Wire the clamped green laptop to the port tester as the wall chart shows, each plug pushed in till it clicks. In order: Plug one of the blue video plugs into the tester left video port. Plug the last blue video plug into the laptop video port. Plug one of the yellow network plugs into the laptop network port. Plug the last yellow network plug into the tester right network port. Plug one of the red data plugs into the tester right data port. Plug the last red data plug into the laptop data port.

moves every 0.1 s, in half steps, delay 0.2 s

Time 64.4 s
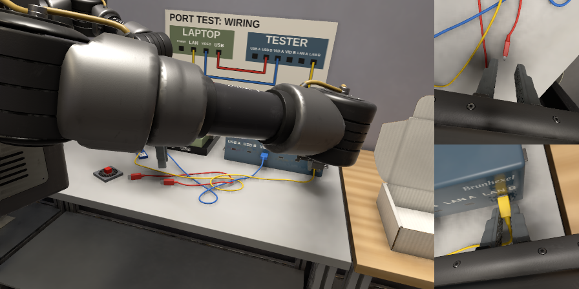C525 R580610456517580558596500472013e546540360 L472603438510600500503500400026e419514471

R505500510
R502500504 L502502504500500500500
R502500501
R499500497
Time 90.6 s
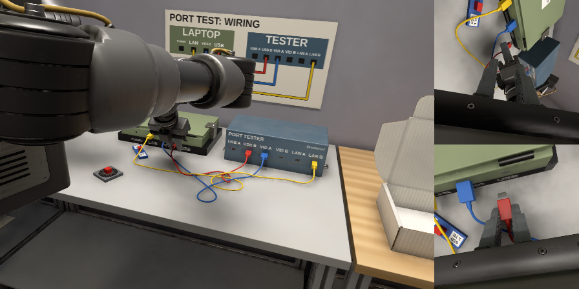C525 R476610478514587547596500472015e509537403 L443579469563570533558429541026e371492490

R518500516500502500500
R514498516
R507500512
R503500509
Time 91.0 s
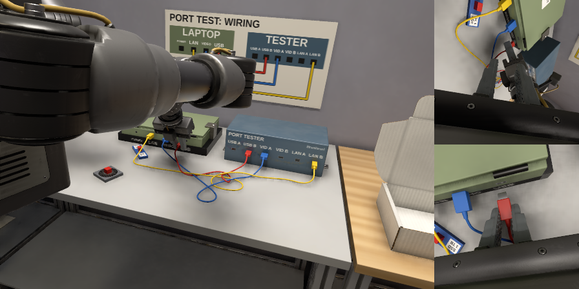C525 R479610481514588546596500471015e509537404 L443579469563570533558429541026e371492490

R503500509
R503498509
R503498509
R502500511
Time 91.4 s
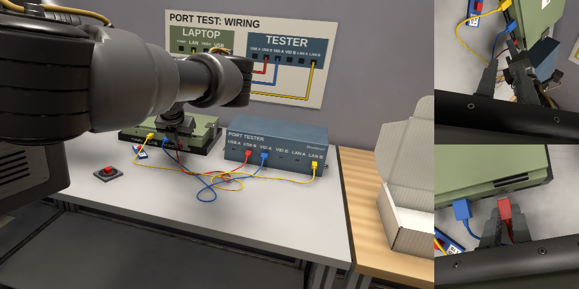C525 R480610483514587546596500471015e508536404 L443579469563570533558429541026e371492490

R502498511
R502498508
hold
hold
